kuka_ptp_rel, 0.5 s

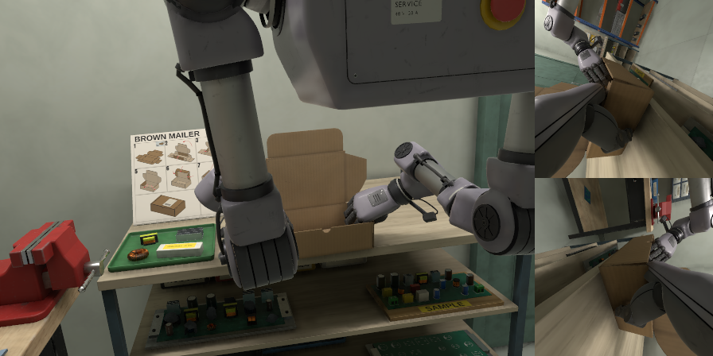R joints -7 -6 109 41 -72 -117, 449 -115 872, 67 11 -73, -14 99 2, 3, tips 15 37 124, 21 56 126, 5 55 126, -11 55 121, -29 54 109. L joints -3 -6 107 39 -82 -106, 445 111 873, 52 -12 -85, 12 99 -6, 14, tips 16 -37 122, 22 -67 125, 5 -65 124, -12 -62 121, -32 -64 109. Torso joints 556. Base. Camera -448 237 1268, 96 -13 -25, -16 -98 -8

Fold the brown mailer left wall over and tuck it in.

R: PTP_REL {A1 -0.01, A2 0.06, A3 0.02, A4 0.04, A5 0.00, A6 0.02}
R: GRIP(0.0)
L: PTP_REL {A1 -1.75, A2 -0.06, A3 1.56, A4 0.64, A5 2.53, A6 -2.72}
L: GRIP(0.2)
L: SET_thumb({thumb_x 1.4, thumb_y -9.3, thumb_z -4.2})
L: SET_index({index_x -0.5, index_y 5.0, index_z -1.2})
L: SET_middle({middle_x 0.0, middle_y 5.6, middle_z -0.9})
L: SET_ring({ring_x 0.2, ring_y 3.2, ring_z -0.8})
L: SET_little({little_x 0.8, little_y 2.1, little_z 0.3})
